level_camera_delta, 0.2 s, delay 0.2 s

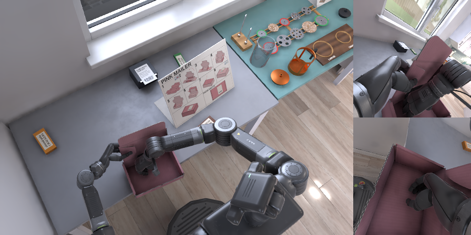R -61 1404 411, 35 94 -4, -92 34 -18, 22, tips 15 29 125, 21 66 126, 4 66 126, -12 65 122, -28 67 109. L -149 1266 462, 92 32 22, 20 7 -98, 3, tips 16 -37 123, 19 -56 125, 4 -53 124, -13 -51 122, -27 -53 109. Base. Camera 1428, 4 89 45, 100 -5 0

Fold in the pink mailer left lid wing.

R482504512504495500512t500500500i500508501m499515504r500501500l500500500 L477502508500494500497t501471487i500523490m501508496r500502500l500502500 B500500500
